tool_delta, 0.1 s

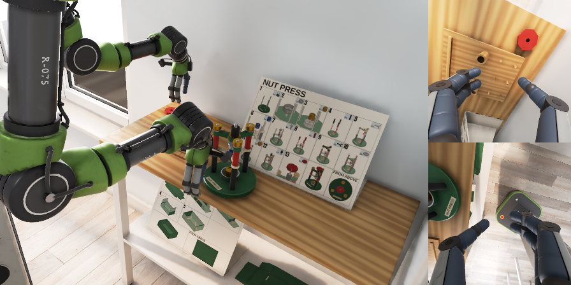R -4 642 777, 0 100 0, -28 0 -96, 35, tips 0 -26 145, 12 25 146, -12 25 146. L -85 637 1296, 0 100 -1, 34 1 94, 64, tips 0 41 146, 12 -40 146, -12 -39 147. Base. Camera 770, 4 55 84, 100 -7 0

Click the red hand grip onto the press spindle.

R500500500500500500501t500499500i500501500m500500500 L545546532499500494501t500500500i500500500m500500500 B500500500
